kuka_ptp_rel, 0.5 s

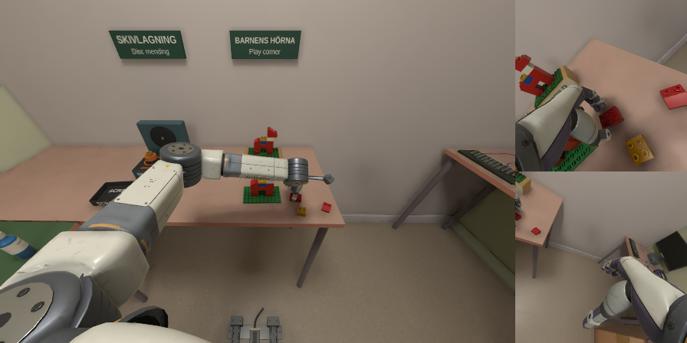R joints 86 90 -46 125 -89 92 -144, 401 -380 323, 0 0 -100, 100 0 0, 96, tips 15 -12 123, 21 106 124, 4 106 125, -13 107 122, -28 104 102. L joints 82 26 -96 88 46 -73 83, 645 91 33, -1 0 -100, -98 -19 1, 40, tips 15 -20 124, 24 -75 125, 6 -75 125, -10 -40 66, -21 -39 59. Torso joints 612. Base. Head 23 39. Camera 129 34 555, 71 31 -63, 40 -92 0

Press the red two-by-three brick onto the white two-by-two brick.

L: PTP_REL {A1 -1.16, A2 0.12, A3 -0.26, A4 -0.09, A5 -1.70, A6 1.00, A7 0.90}
L: GRIP(14.4)
L: SET_thumb({thumb_x 0.1, thumb_y -4.1, thumb_z 0.1})
L: SET_index({index_x 0.2, index_y 7.3, index_z 0.0})
L: SET_middle({middle_x 0.0, middle_y 7.4, middle_z 0.0})
